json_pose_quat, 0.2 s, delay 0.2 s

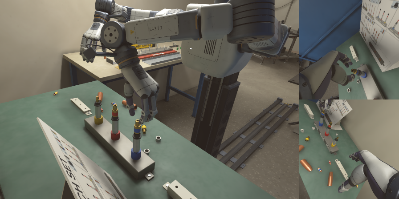R 465 -302 231, 0 0 -100, 86 50 0, 96, tips 15 -12 123, 21 106 124, 4 106 125, -13 107 122, -28 104 102. L 575 124 191, 0 0 -100, 11 -99 0, 30, tips 15 -25 124, 24 -69 125, 7 -69 125, -10 -40 66, -22 -39 60. Base. Camera 879 488 502, -60 -64 -48, -75 66 7
{"right": {"position": [0.465, -0.302, 0.231], "rotation": [0.001, -0.498, -0.867, 0.000], "gripper": 0.096, "thumb": [0.015, -0.012, 0.123], "index": [0.021, 0.106, 0.124], "middle": [0.004, 0.106, 0.125], "ring": [-0.013, 0.107, 0.122], "little": [-0.028, 0.104, 0.102]}, "left": {"position": [0.575, 0.124, 0.191], "rotation": [0.002, 0.998, 0.056, -0.001], "gripper": 0.030, "thumb": [0.015, -0.025, 0.124], "index": [0.024, -0.069, 0.125], "middle": [0.007, -0.069, 0.125], "ring": [-0.010, -0.040, 0.066], "little": [-0.022, -0.039, 0.060]}, "base": [0.000, 0.000, 0.000]}

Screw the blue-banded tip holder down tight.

{"left": {"position": [0.575, 0.124, 0.171], "gripper": 0.016, "thumb": [0.016, -0.033, 0.123], "index": [0.023, -0.065, 0.125], "middle": [0.007, -0.066, 0.125], "little": [-0.021, -0.039, 0.059]}}
